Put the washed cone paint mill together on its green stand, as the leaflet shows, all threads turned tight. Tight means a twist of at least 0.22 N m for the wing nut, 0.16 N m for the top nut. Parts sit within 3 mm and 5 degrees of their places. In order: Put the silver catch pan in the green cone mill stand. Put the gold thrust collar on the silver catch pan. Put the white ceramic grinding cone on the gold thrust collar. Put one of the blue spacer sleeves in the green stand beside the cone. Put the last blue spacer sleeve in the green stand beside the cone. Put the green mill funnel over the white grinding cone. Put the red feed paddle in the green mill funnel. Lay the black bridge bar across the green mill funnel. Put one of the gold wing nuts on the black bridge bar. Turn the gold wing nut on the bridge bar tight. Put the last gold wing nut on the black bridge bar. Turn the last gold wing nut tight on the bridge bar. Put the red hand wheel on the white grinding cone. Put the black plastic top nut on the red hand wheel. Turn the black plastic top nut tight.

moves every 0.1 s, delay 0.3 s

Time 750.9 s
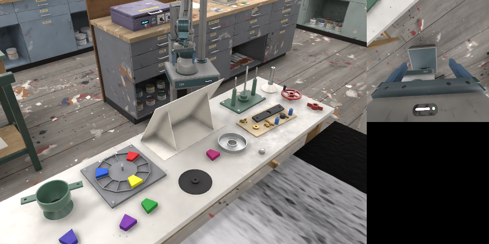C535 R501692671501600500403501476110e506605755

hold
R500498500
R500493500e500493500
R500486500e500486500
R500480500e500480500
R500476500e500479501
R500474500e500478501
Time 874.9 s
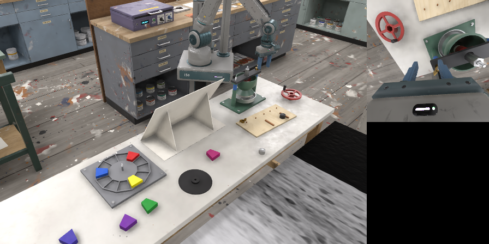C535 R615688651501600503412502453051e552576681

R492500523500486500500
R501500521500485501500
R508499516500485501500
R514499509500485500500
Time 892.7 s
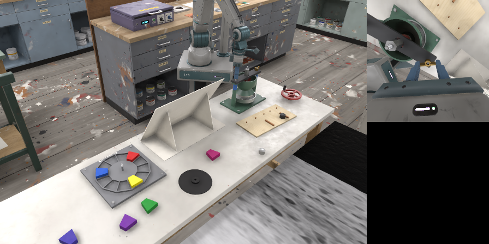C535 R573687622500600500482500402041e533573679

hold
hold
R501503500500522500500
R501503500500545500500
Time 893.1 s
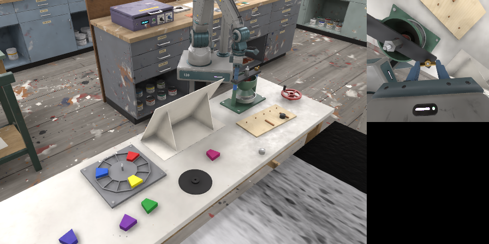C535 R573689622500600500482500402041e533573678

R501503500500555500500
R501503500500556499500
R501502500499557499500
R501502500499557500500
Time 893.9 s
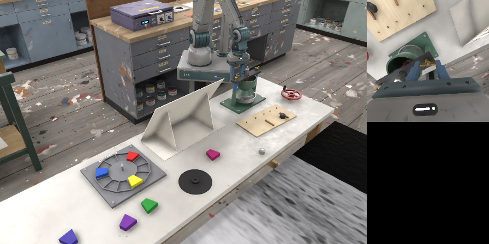C535 R573689622500600500402500482041e537573679

R500497509
R499494515500500499500
R494495513
R488498505500499500500
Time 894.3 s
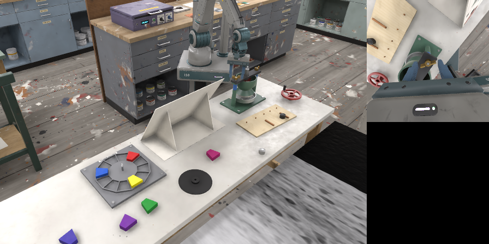C535 R573689623499600500403499522052e538573680

R490500491500494500500
R495501481501488500500
R495501476501485501500
R491500476500485501500
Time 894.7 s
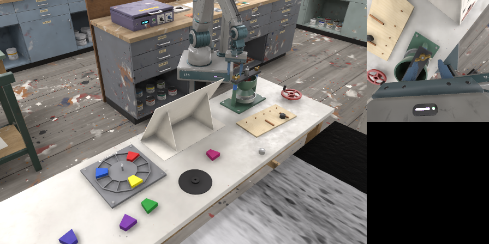C535 R570688626500600500402500521052e536571685

R487500483499485500500
R484500491499486500500
R484500500500486500500
R484500507500485500500
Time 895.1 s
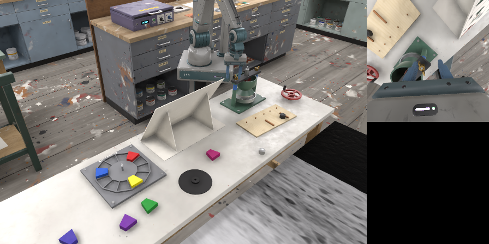C535 R567688617500600500400500500052e536573679

R489500514500485500500
R496500518500485500500
R504500517501485501500
R511500513500485501500
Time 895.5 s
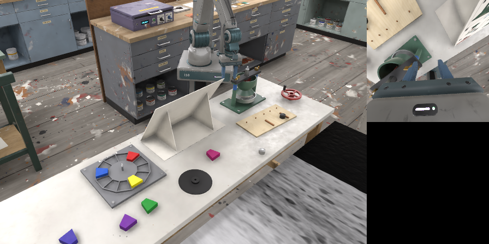C535 R561688618500600500402500479052e534573680

R517501505500485500500
R520501499501485500500
R520500490501485500500
R519500483500484500500
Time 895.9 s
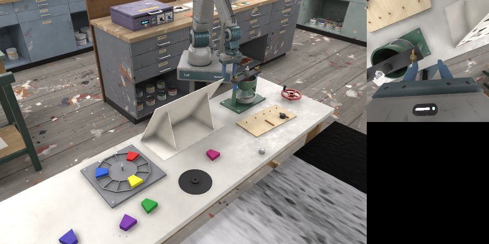C535 R563688623500600499409499459051e533571684

R513500478500485499500
R507500476500485500500
R498500479500485500500
R492500484500485500500
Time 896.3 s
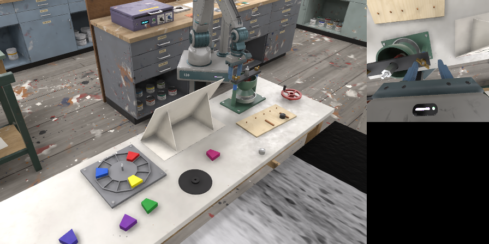C535 R571688619500600500420500440052e535573679

R486500491499486500500
R483500498500486500500
R484500506500486500500
R487500512500485500500
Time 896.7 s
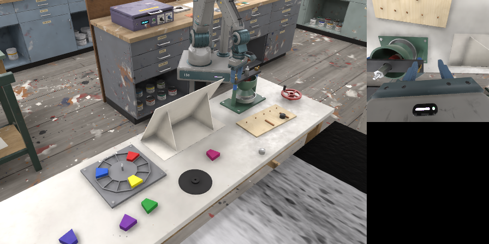C535 R570688611500600500435500424052e535575672

R493500516500485500500
R501500517500485500500
R511501514500485501500
R518500511501485501500
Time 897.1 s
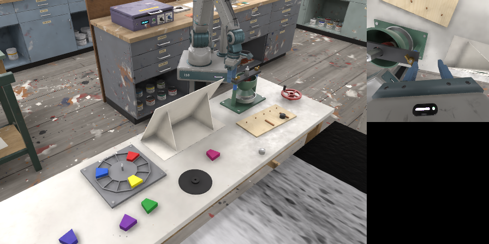C535 R564688614500600500452500412051e532574675

R523500505501485500500
R525500498500485500500
R524500490500485500500
R520501486500485500500
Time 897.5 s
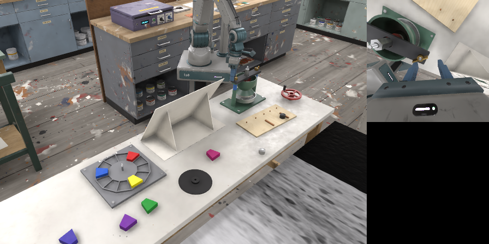C535 R569688619500600500472500404051e533573677

R510501483500485500500
R501500483500485499500
R493499484500486499500
R486500489500486500500
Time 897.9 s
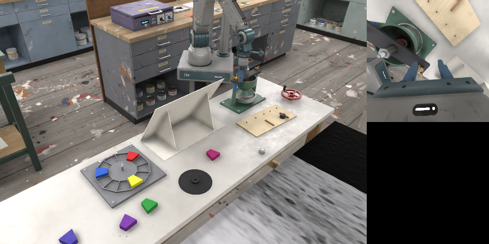C535 R578689615499600500494500400052e535576672

R483500496500485500500
R482500502500485500500
R486500509500485500500
R492500515500485501500
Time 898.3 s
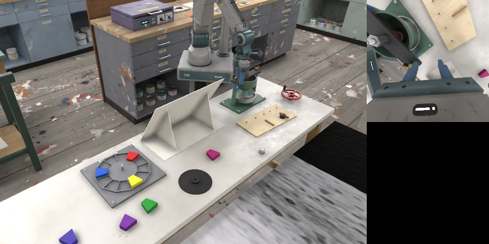C535 R575688610500600500515500401052e534577668

R501500518500485501500
R508500520500485500500
R516500518500485500500
R522500514500485500500
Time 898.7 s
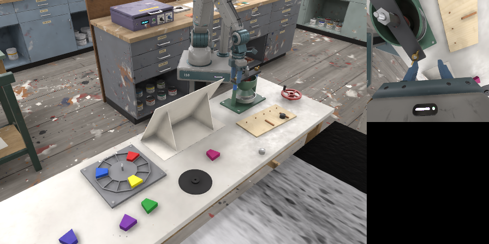C535 R571689614500600500536500407051e531576671

R525501508501485500500
R523501501501485500500
R517500492500486500500
R511500487500486500500
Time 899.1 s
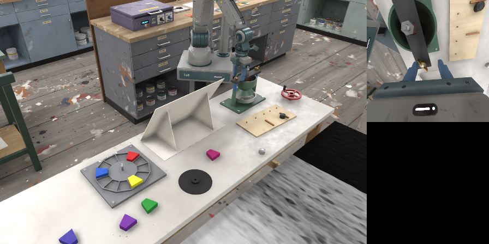C535 R577689620500600499556500417052e532575673

R503500483500485499500
R495500483500485499500
R488500487500485500500
R485500492500485500500
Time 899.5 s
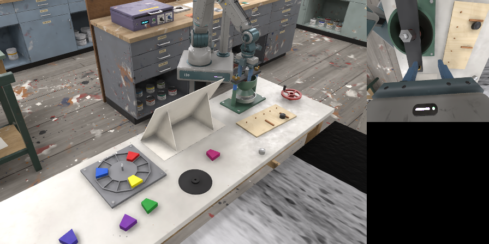C535 R583689618499600500570500429052e534577668

R484500500500485500500
R485500509500486500500
R489500517500485501500
R494500522500485501500
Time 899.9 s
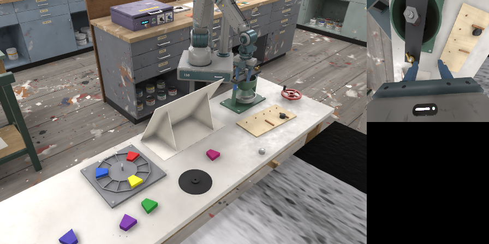C535 R579689613500600500585500448051e531578665

R501500525500485500500
R507501524501486500500
R506500516
R503500506500497500500
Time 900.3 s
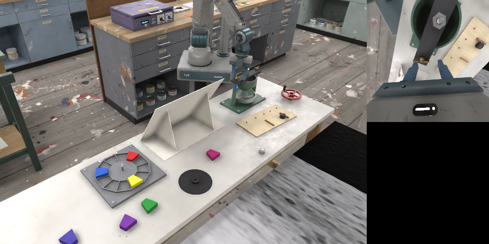C535 R576689619500600499595499468051e528576670

hold
R500500500
hold
hold
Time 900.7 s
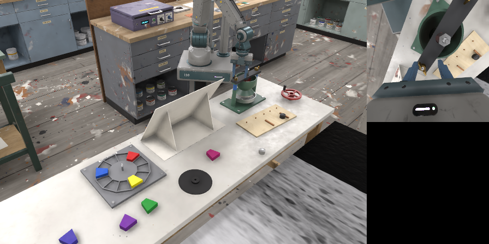C535 R578689625500600500598500478052e529575673

hold
R501500499
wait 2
R501500500500500500500
R496502497
R486505492
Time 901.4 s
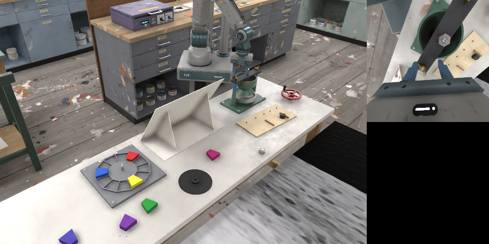C535 R578689625500600500597500478052e529575673

R483507491
hold
hold
hold
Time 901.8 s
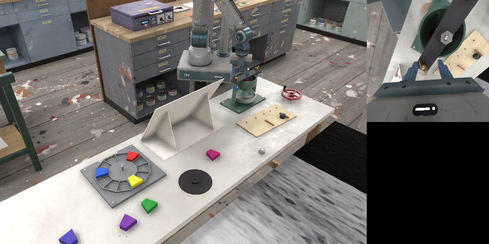C535 R577689624500600500597500478052e528575672

R499499500500500500460
R499500500500500500460
R500500500500500500466
hold
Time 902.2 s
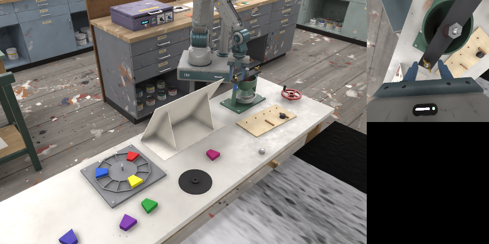C535 R573691622500600500597500478052e527575672

R501500500500512500500
R501500500500534500500
R501500500499550500500
R501500500499556499500
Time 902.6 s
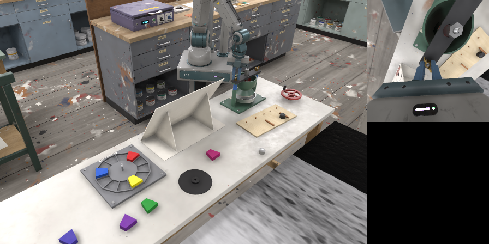C535 R573691622500600500597500477016e527575672

R501500500499557499500
R501500500500557499500
R501500500500545500500
R501500500500524500500
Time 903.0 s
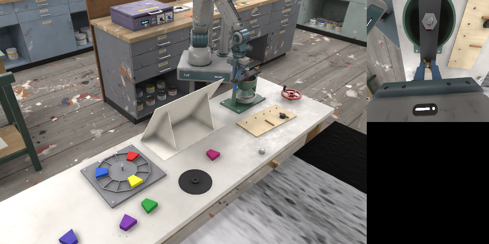C535 R573691622500600500567500426016e530575674

hold
R501500500500503500500
hold
hold
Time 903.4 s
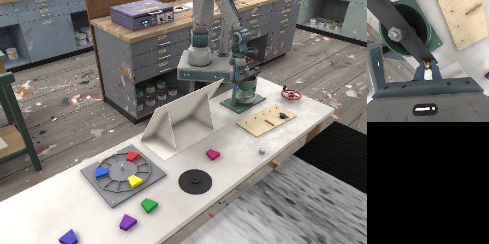C535 R573691622500600500515500401016e532574675

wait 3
R501500500500502500538
hold
R501500500500501500500
hold
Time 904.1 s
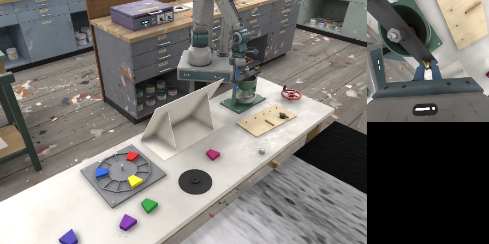C535 R573691622500600500514500401016e532574675

hold
hold
hold
R499500500
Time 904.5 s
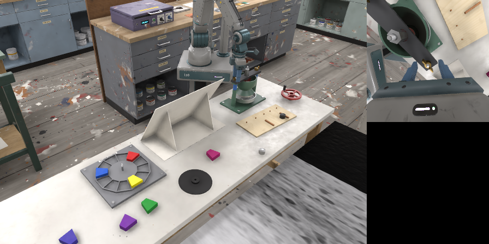C535 R573691622500600500512500401054e533574675

hold
R499500500
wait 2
R503487501
R508473503
R518462505500501500500
R527460508
R536462509500502500500
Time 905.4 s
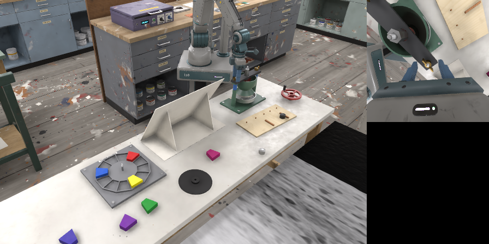C535 R573689622500600500512500401054e532574676

R541469511500503500500
R546484512500503500500
R549500512500503500497
R549514512500503499497
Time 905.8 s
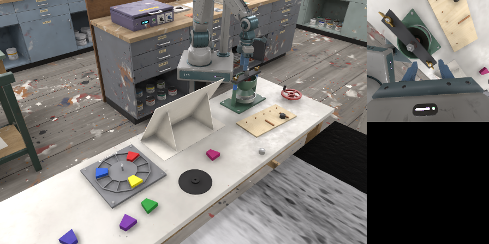C535 R584673625500600500511500401054e534572684

R548523512500503499500
R546528512500503499500
R546529512500503500500e533516479
R545529512
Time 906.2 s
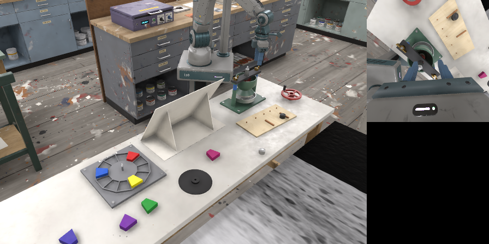C535 R603672630500600500506500400051e540574678

R545529512499502499500
R544531511499503499500
R544531511500503499500
R544532512500503500500
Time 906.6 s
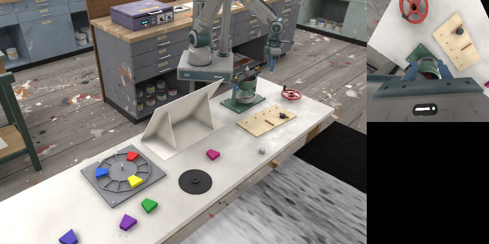C535 R623683636499600500502500400051e553581669

R543532511500503499500
R543532511499502499500
R540532510499502499500
R534529509500502499500
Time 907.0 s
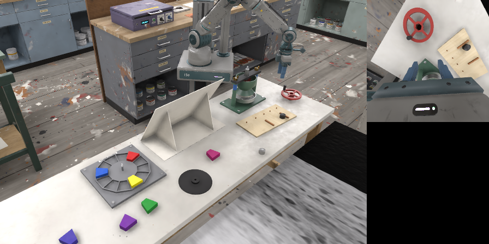C535 R641697641499600500498500400051e569591663

R525525507
R515518504
R509512503
R504505501
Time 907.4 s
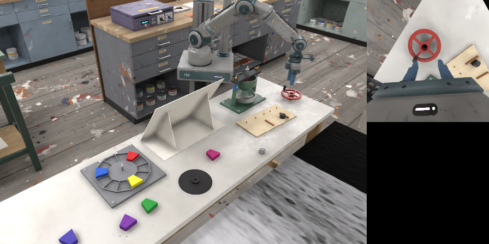C535 R657710645500600500495500400051e584604661

R501502500
hold
hold
hold
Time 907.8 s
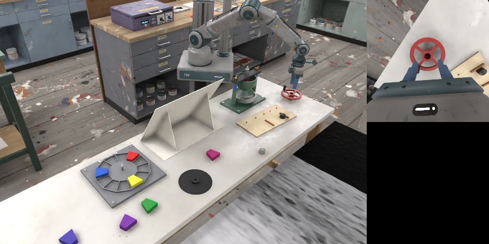C535 R662716647500600500494500400051e589609661

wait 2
R500512500
R501524501500501500500
R501530501
R501527501
R500524500
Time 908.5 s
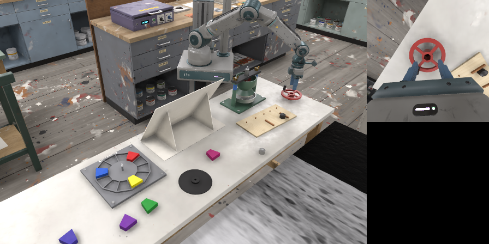C535 R662719647500600500494500400051e589610661

R500521500
R500513500
hold
hold
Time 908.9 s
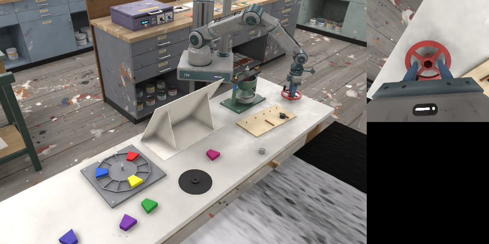C535 R663730647500600500493500400051e593616660

R499500500500500500460
R499500500500500500460
R500500500500500500460
R500500500500500500490
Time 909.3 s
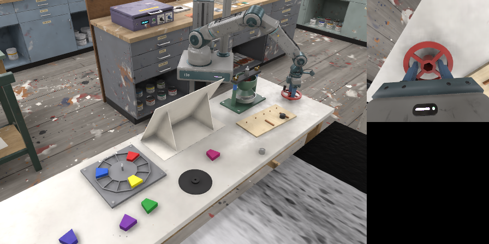C535 R663732647500600500493500400051e594618659

R500500500500500500490
R500500500500500500490
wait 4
R497484500
R493469499500499500500
R483457498500495500500
R474457497500490500500
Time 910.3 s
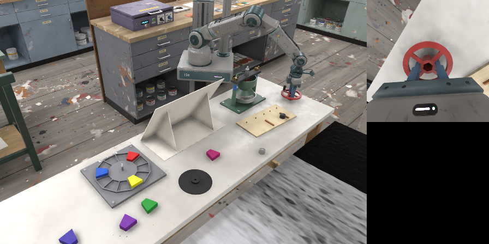C535 R663732647500600501493501400037e594618659

R470458496500485501500
R470460497500482501500
R471462497501481501500
R471463497501480501500
